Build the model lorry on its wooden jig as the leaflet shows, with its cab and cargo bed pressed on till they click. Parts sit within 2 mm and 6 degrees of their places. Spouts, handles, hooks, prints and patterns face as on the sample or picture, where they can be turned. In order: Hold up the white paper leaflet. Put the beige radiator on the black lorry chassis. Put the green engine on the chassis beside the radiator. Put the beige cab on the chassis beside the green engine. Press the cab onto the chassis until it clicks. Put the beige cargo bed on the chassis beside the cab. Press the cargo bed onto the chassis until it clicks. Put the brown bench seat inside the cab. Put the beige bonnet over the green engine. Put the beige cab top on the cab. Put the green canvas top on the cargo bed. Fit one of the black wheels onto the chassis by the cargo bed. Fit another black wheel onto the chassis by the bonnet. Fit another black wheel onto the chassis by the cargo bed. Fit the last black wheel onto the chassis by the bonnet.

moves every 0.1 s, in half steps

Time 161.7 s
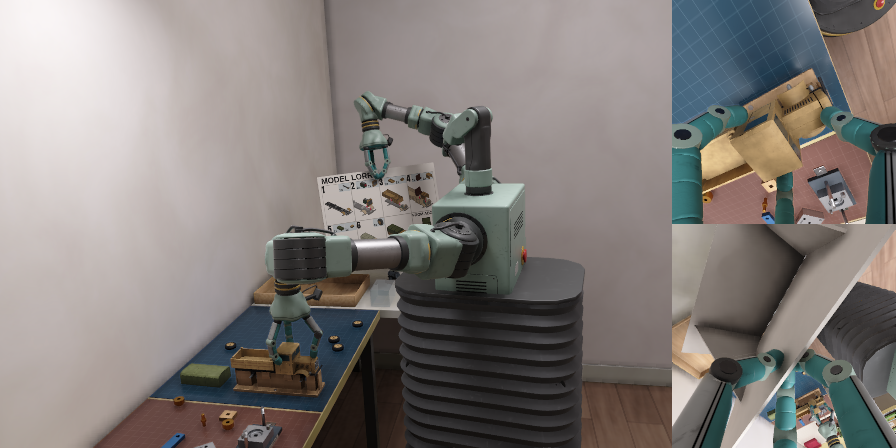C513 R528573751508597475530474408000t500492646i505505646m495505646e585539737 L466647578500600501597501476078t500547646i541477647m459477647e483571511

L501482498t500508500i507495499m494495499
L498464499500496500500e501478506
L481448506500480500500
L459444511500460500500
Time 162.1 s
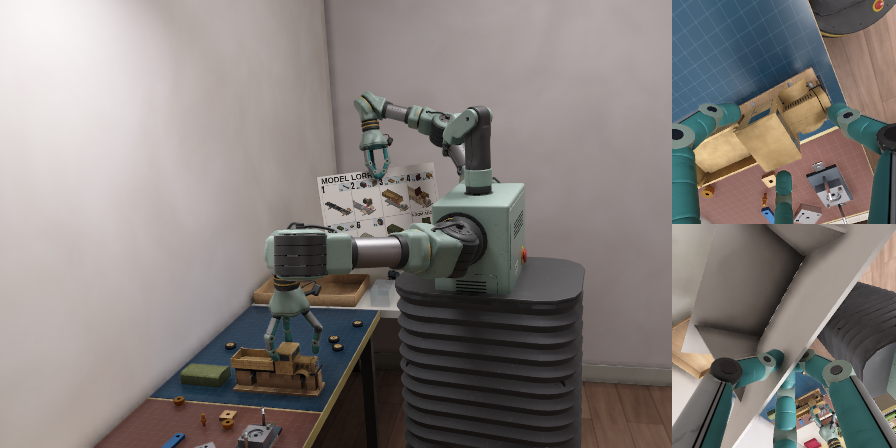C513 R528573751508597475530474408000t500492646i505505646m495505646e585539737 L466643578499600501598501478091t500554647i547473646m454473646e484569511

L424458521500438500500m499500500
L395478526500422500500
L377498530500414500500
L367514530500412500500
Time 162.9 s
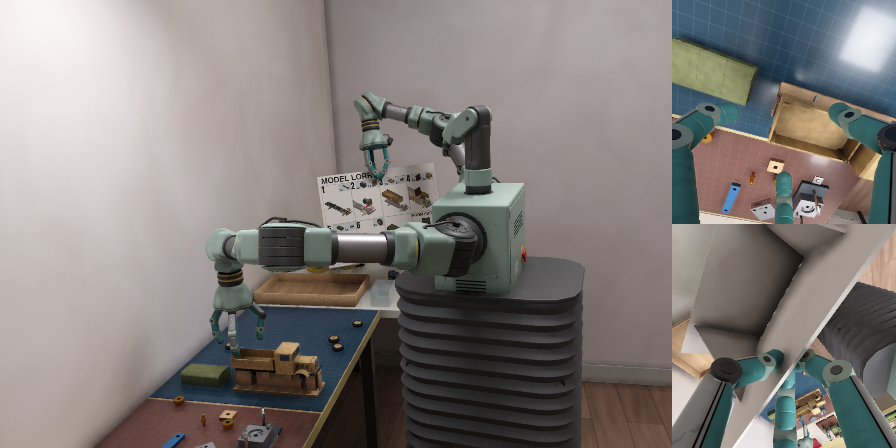C513 R528573751508597475530474408000t500492646i505505646m495505646e585539737 L430644587500600500580500560093t500555647i548472646m453473646e473571532

L378552528499418502500
L391554525500422503500
L412554521500430503500
L435550516500442503500
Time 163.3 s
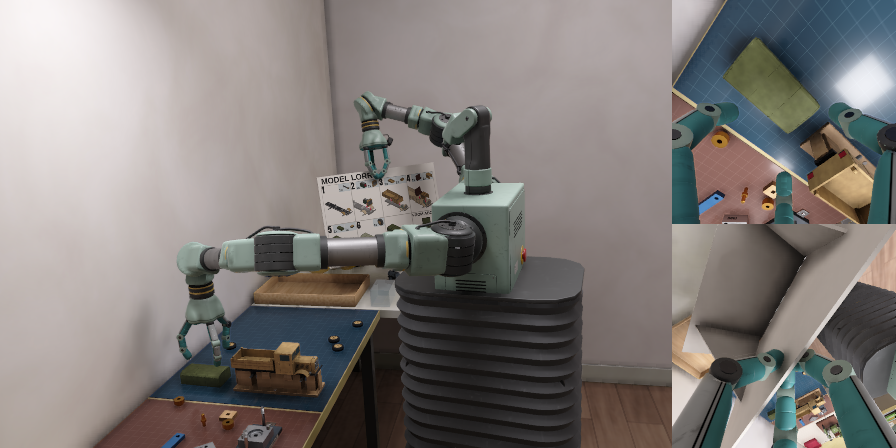C513 R528574751508597475530474408000t500492646i505505646m495505646e585539737 L411652592501600500547500588093t500555647i548472646m453473646e468580550

L460544510500458503500
L480536503500472503500
L493524500
hold
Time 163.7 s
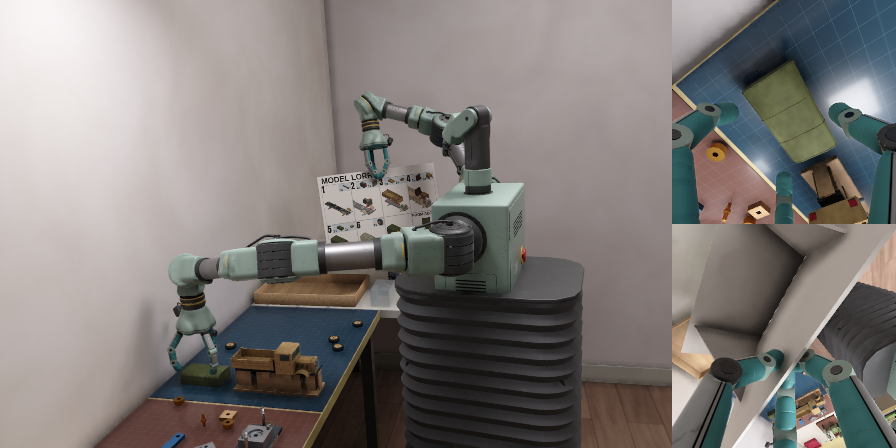C513 R528574751508597475530474408000t500492646i505505646m495505646e585539737 L406659594500600500529500596093t500555647i548472646m453473646e467586558

hold
L504500498500500500500
hold
hold
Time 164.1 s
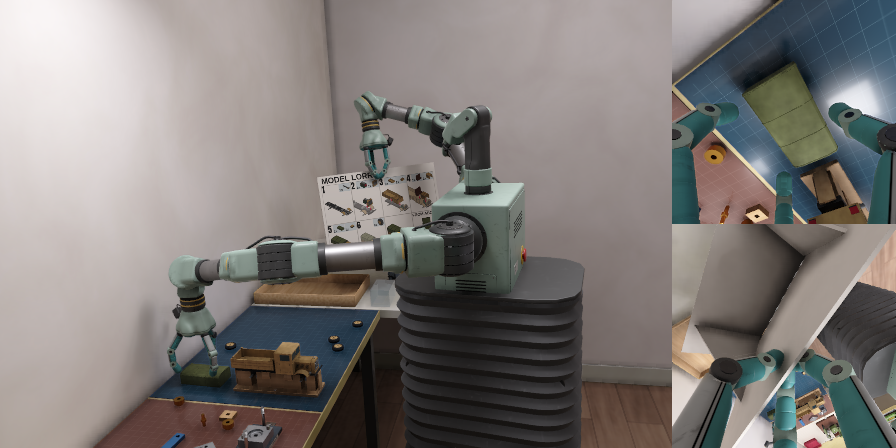C513 R528573751508597475530474408000t500492646i505505646m495505646e585539737 L406660594500600500529500596093t500555647i548472646m453473646e467586559

L504510495
L505522494
L505532494
L504534495
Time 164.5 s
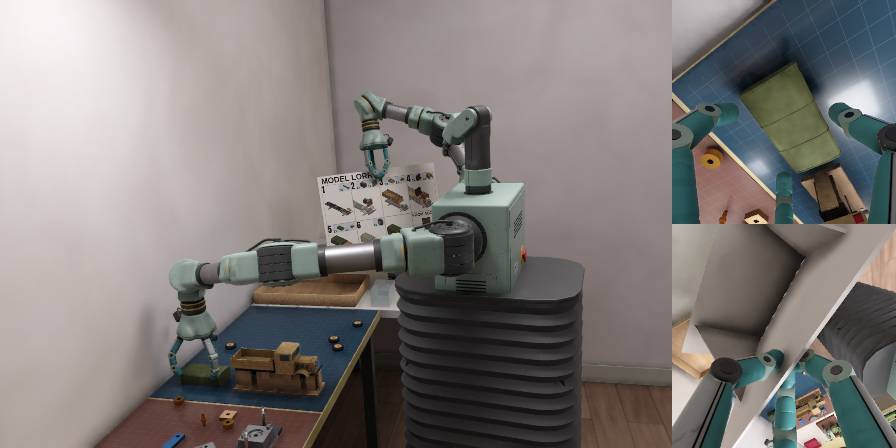C513 R528574751508597475530474408000t500492646i505505646m495505646e585539737 L406662594500600500529500596093t500555647i548472646m453473646e467588559

L505528496
L504520498
L504510498
hold
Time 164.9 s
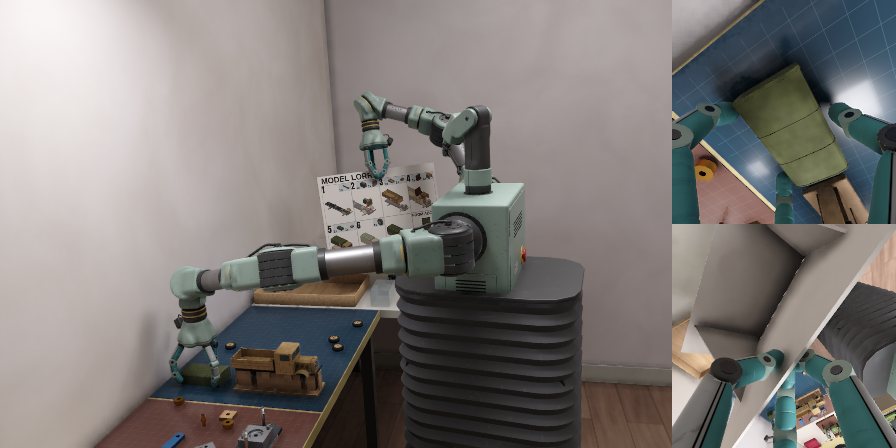C513 R528574751508597475530474408000t500492646i505505646m495505646e585539737 L406667594500600500529500596093t500555647i548472646m453473646e467591560

hold
hold
hold
hold
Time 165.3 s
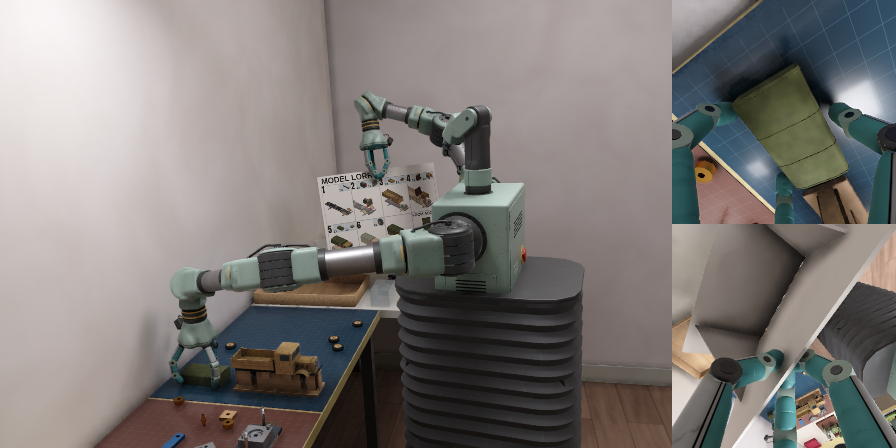C513 R528573751508597475530474408000t500492646i505505646m495505646e585539737 L406667594500600500529500596093t500555647i548472646m453473646e467591560

hold
L506496495
hold
hold
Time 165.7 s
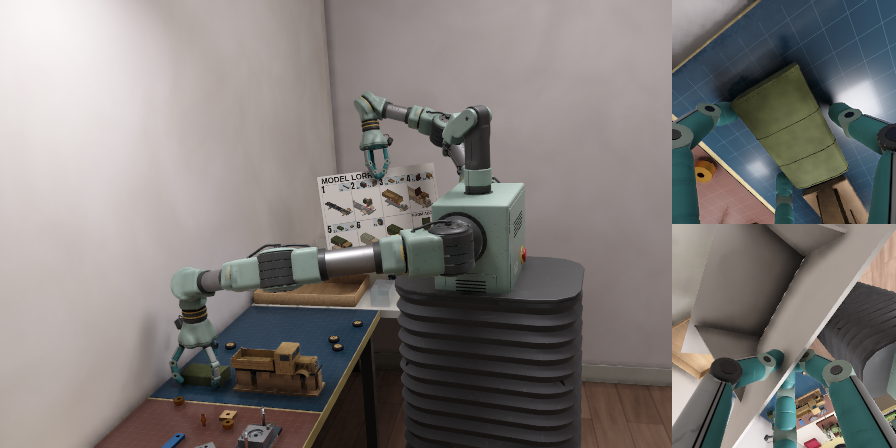C513 R528574751508597475530474408000t500492646i505505646m495505646e585539737 L406667594500600500529500596093t500555647i548472646m453473646e467591560

hold
hold
Lt500492500i492505500m508504500
Lt500488500i489506500m511506500
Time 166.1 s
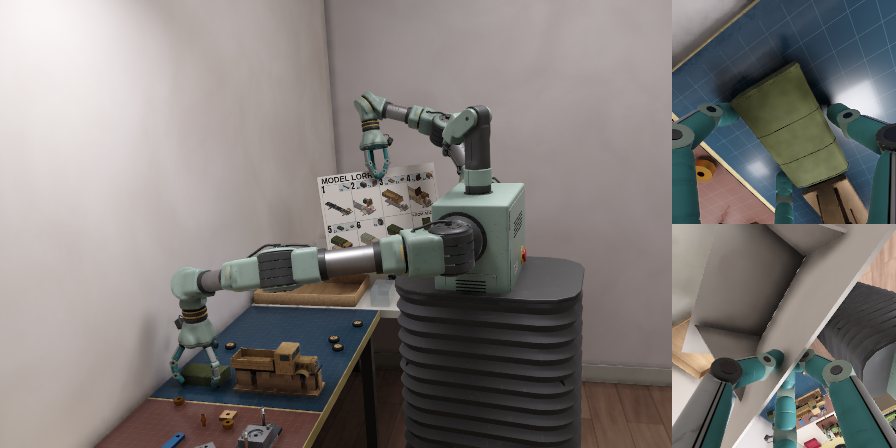C513 R528574751508597475530474408000t500492646i505505646m495505646e585539737 L406667593500600500529500596085t500551647i544475646m456475646e467591559

Lt500493500i494504500m506503500
Li495503500m505503500
Lt500492499i490507499m510508499
Lt500486498i484510497m516511497
L502490497i486510497m514510497
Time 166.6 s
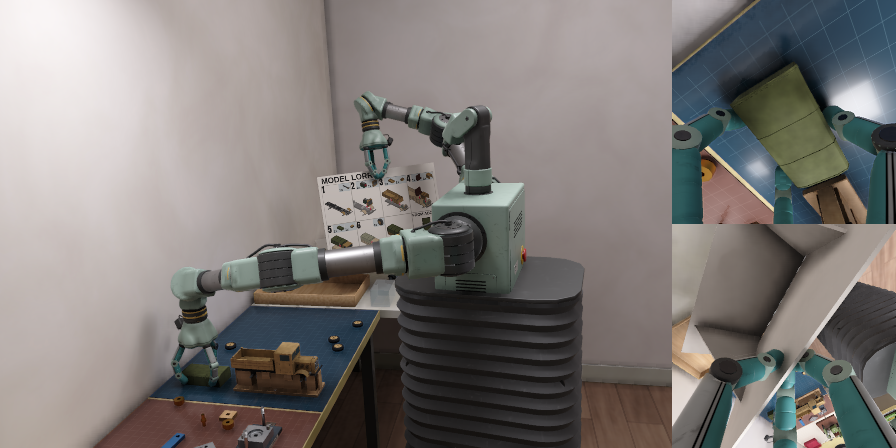C513 R528574751508597475530474408000t500492646i505505646m495505646e585539737 L406667593500600500529500596073t500548647i537476646m464478646e467591559

L502474497t500481497i486512497m513510497
L505446494t500480496i491511497m509511497
L508418489498500499500t500482497i493511498m508512497
L523394480496498499500
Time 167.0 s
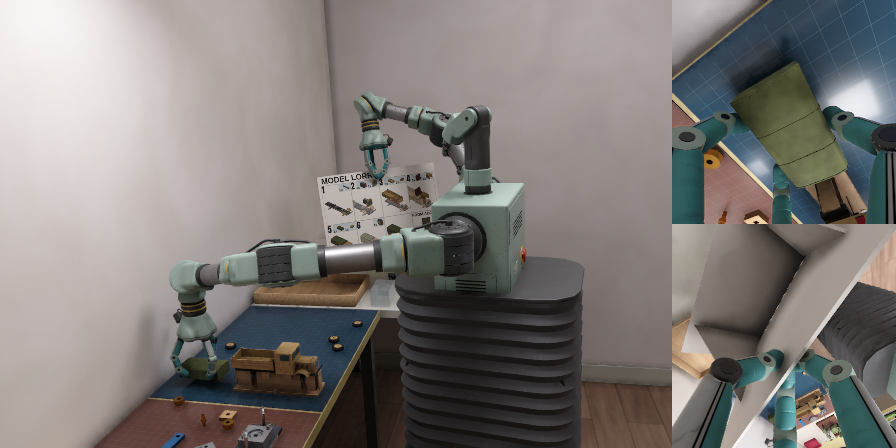C513 R528574751508597475530474408000t500492646i505505646m495505646e585539737 L406661593500600499529501596069t500548647i533478646m467478646e467587558

L544378468494498498500i493513498m507514497
L574378455491496498500
L600390447490496497500i494514497m506514497
L618418446487496498500
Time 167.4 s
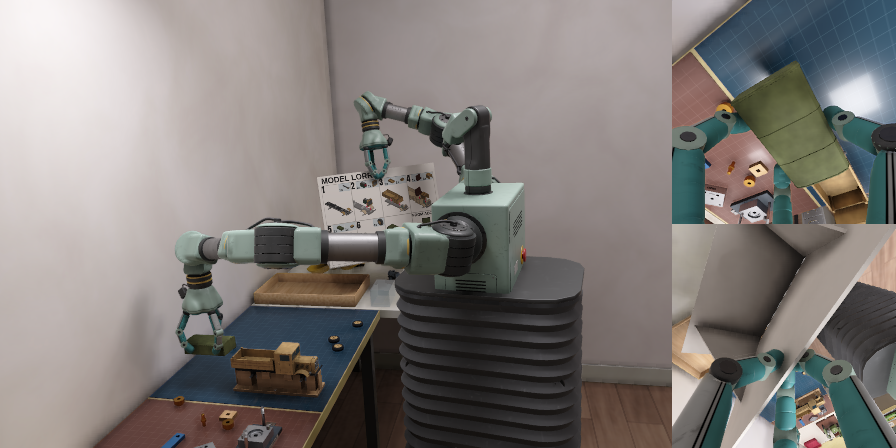C513 R528574751508597475530474408000t500492646i505505646m495505646e585539737 L415642588500600495527504596069t500548647i533478646m467478646e469573545

L628450454488496496500
L622482467490498497500i496513498m505514498
L607508481492498497500
L580524493
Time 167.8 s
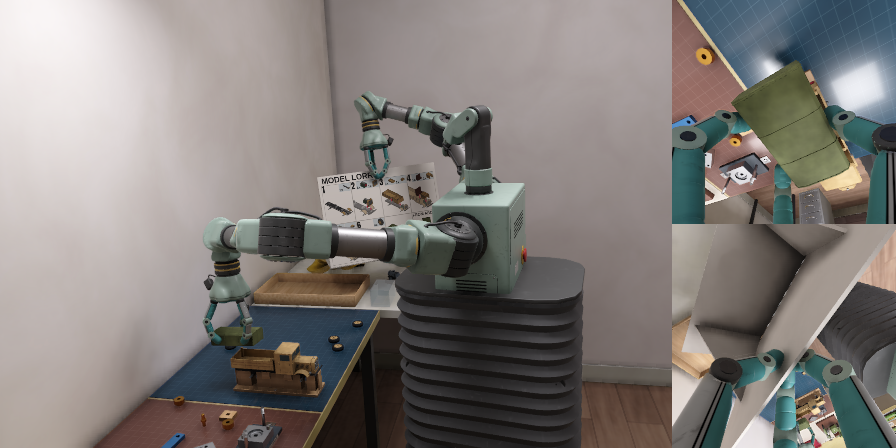C513 R529573751508597475530474408000t500492646i505505646m495505646e585539737 L434637582501599489526510596069t500549647i533479646m466479646e474566531

L554528498i497514498m504514498
L532524501
hold
L508506499
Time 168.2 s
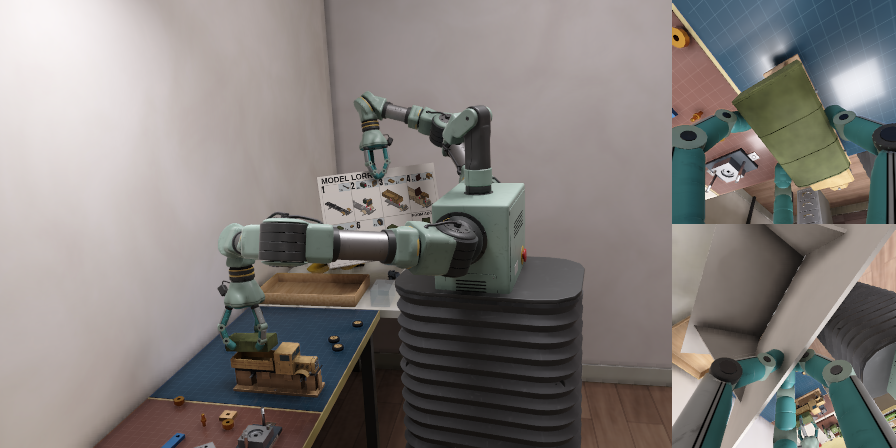C513 R528574751508597475530474408000t500492646i505505646m495505646e585539737 L440641582502599488526511596069t500550647i534480646m466479646e475568529

hold
hold
hold
hold
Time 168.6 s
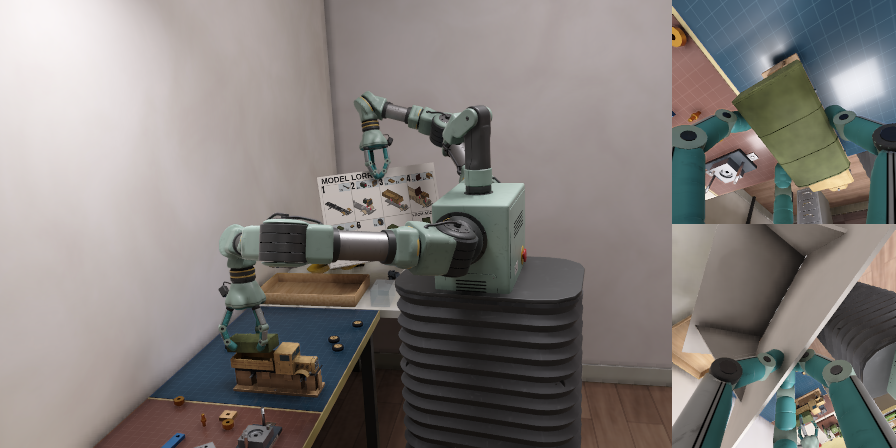C513 R528573751508597475530474408000t500492646i505505646m495505646e585539737 L441642582502599489526511596069t500550647i534480646m467479646e475568529

hold
L500498497
hold
hold
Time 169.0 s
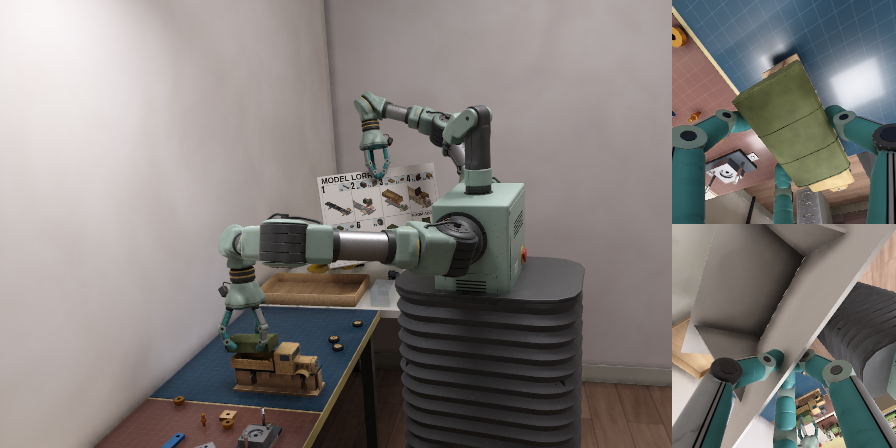C513 R528573751508597475530474408000t500492646i505505646m495505646e585539737 L440642582502599489526511596069t500550647i534480646m467479646e474568529

L501498498
hold
hold
L505498496
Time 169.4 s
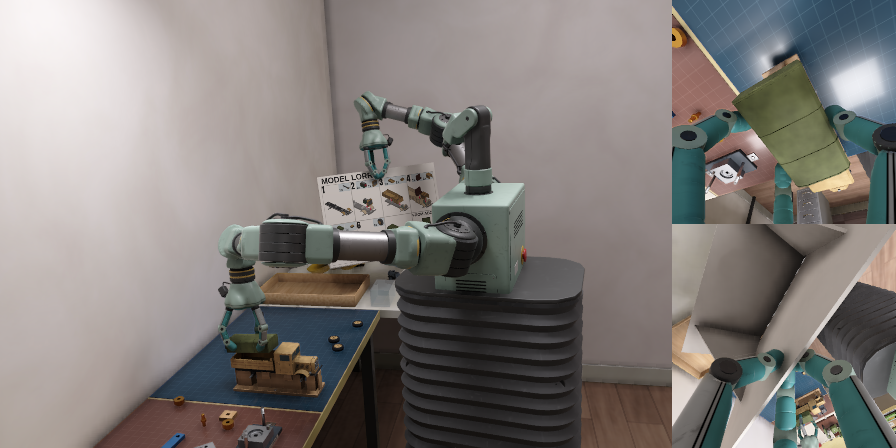C513 R528573751508597475530474408000t500492646i505505646m495505646e585539737 L440642582502599489526511596069t500550647i534480646m467479646e474568529

L509500494500498500500
L512500494
hold
L505502496
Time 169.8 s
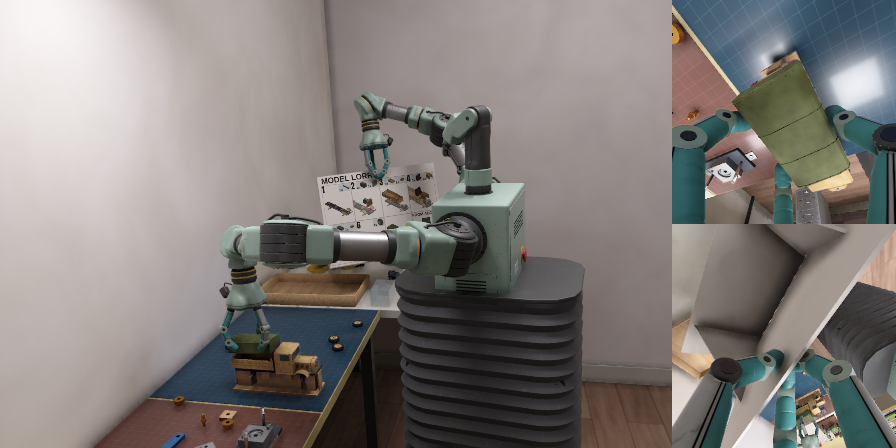C513 R528573751508597475530474408000t500492646i505505646m495505646e585539737 L442642582502599488525511596069t500550647i534480646m467479646e475569528

L502506497
L504506495
L505504494
L506502492
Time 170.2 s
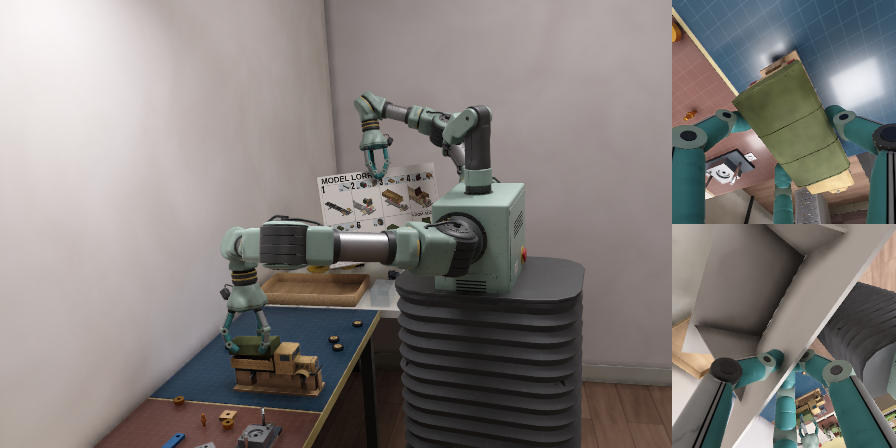C513 R528574751508597475530474408000t500492646i505505646m495505646e585539737 L442643582502599488525511596069t500550647i534480646m467479646e475569528

L504500491502500501500
L504504491508500503500
L503506490515502504500
L503510490518500503500
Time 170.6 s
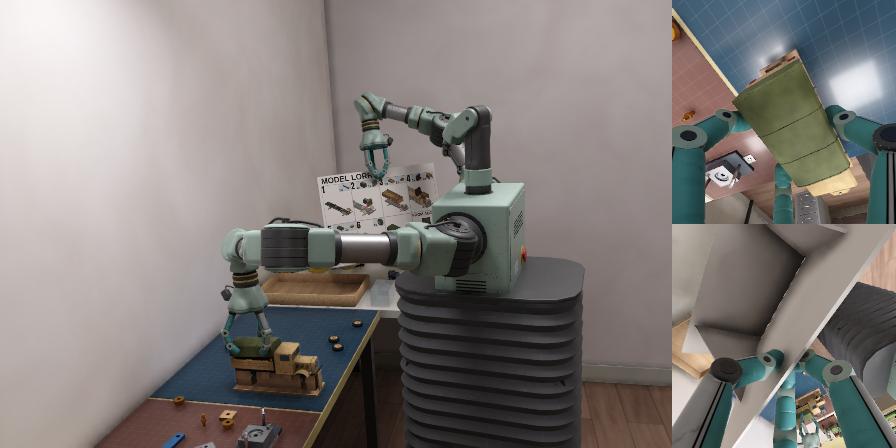C513 R528574751508597475530474408000t500492646i505505646m495505646e585539737 L442644581501600491525508596069t500550647i534480646m467479646e476570525

L502512491518500503500
L502512494
L502510497
L501508498
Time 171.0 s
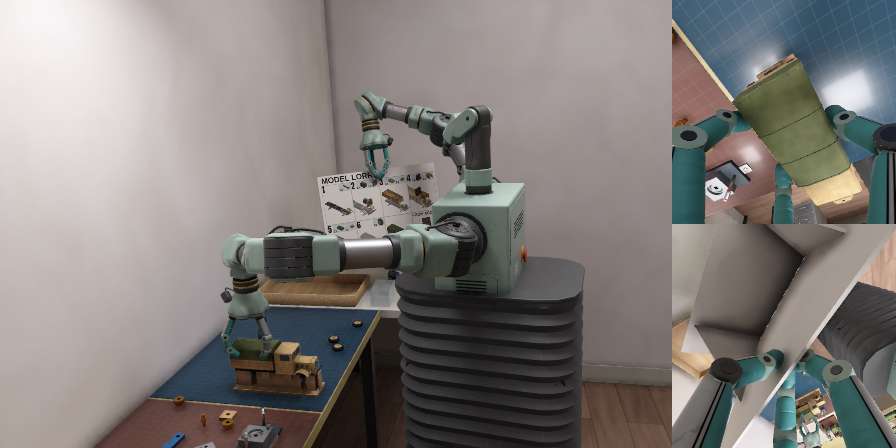C513 R529573751508597475530474408000t500492646i505505646m495505646e585539737 L442646580500600499525501597069t500550647i534480646m466480646e477573521

L501506498
hold
hold
L501506498500500500500t500513500i508495501m492495501
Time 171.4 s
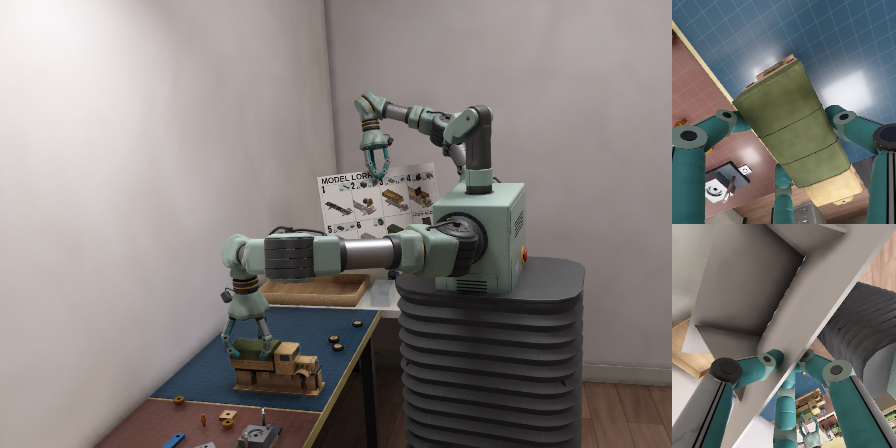C513 R529573751508597475530474408000t500492646i505505646m495505646e585539737 L442646580500600500525501597069t500550647i534480646m466480646e477573520

Lt500513499
Lt500512499i508495501m492495501
Lt500505499i508495500m491495500
Lt500497501i508496500m492496500
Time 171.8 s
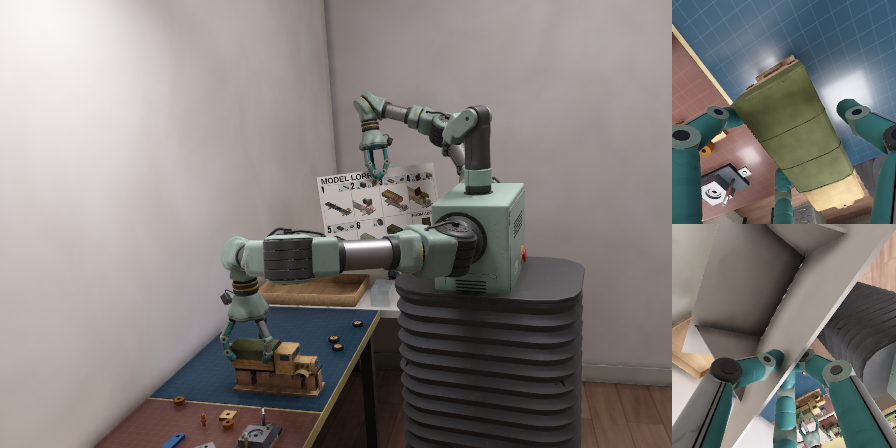C513 R528574751508597475530474408000t500492646i505505646m495505646e585539737 L442647580500600499525501597091t500562646i542475647m458474647e477574520

Lt500495501
Lt500495501
Lt500497500
hold
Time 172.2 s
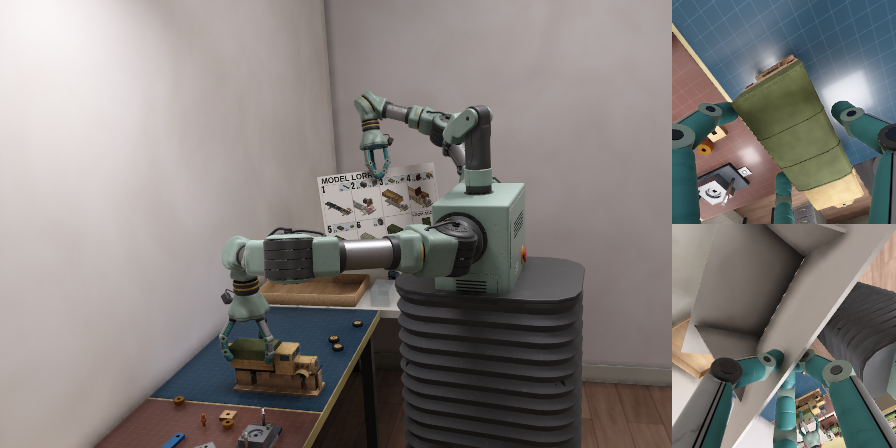C513 R529573751508597475530474408000t500492646i505505646m495505646e585539737 L442647580500600499525501597096t500557647i548472647m452472647e477574520

hold
L501480498
L504458498
L514428498
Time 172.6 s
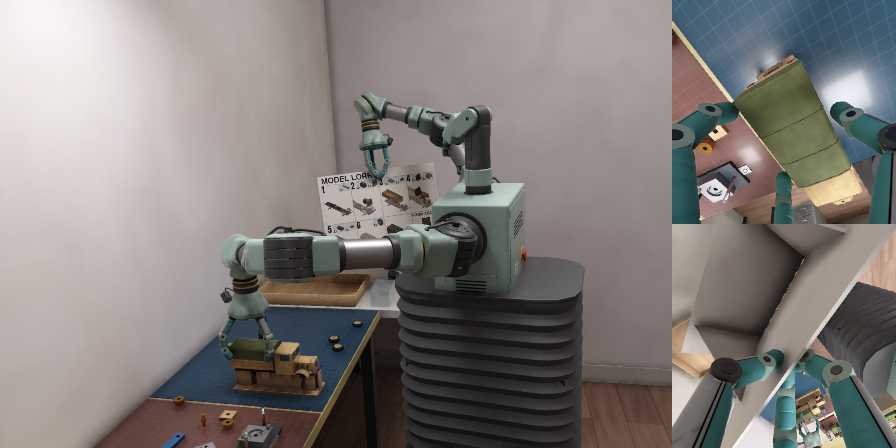C513 R528574751508597475530474408000t500492646i505505646m495505646e585539737 L442645580500600499525501597095t500556647i548472647m452472647e477573520

L531408506503502500500
L556412535512502497500
L580428573522502494500e502476507
L595456604529502492500
